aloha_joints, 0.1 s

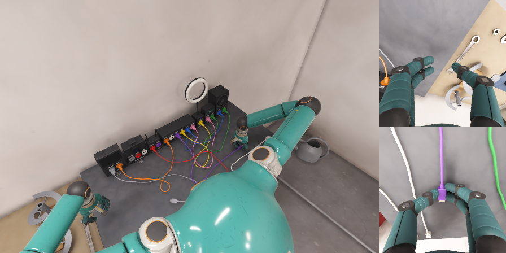R joints 88 108 -95 132 76 -61 46, 335 -416 17, 6 -12 -99, 100 6 5, 10, tips 0 -15 144, 12 12 146, -12 12 146. L joints 104 113 -85 130 96 -76 -25, 371 395 142, 11 5 -99, -41 91 0, 34, tips 0 26 145, 12 -25 146, -12 -25 146. Torso joints 428. Base. Camera -147 216 994, 60 -36 -72, -56 -82 -6
[1.811, 1.974, -1.482, 2.274, 1.677, -1.324, -0.440, 0.27, 0.000, 0.026, 0.145, 0.012, -0.025, 0.146, -0.012, -0.025, 0.146, 1.535, 1.888, -1.654, 2.308, 1.322, -1.070, 0.800, 0.08, 0.000, -0.015, 0.144, 0.012, 0.012, 0.146, -0.012, 0.012, 0.146, 0.428, 0.000, 0.000, 0.000]

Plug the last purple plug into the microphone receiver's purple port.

[1.812, 1.973, -1.481, 2.273, 1.677, -1.325, -0.439, 0.27, 0.000, 0.026, 0.146, 0.012, -0.025, 0.146, -0.012, -0.025, 0.146, 1.532, 1.886, -1.656, 2.306, 1.314, -1.063, 0.805, 0.00, 0.000, 0.015, 0.126, 0.012, -0.011, 0.134, -0.012, -0.011, 0.134, 0.427, 0.000, 0.000, 0.000]
